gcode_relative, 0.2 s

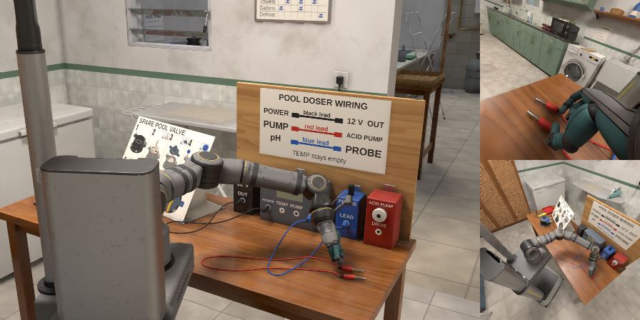R 242 -488 30, -7 -42 -90, -99 14 1, 11, tips 14 23 90, 15 56 91, 6 37 62. Base. Camera -1040 -353 725, 95 10 -31, 11 -99 0

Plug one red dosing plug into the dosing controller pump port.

G91 G1 X0.9 Y-2.9 Z-14.0 A0.4 B0.2 C-2.7 S11.5
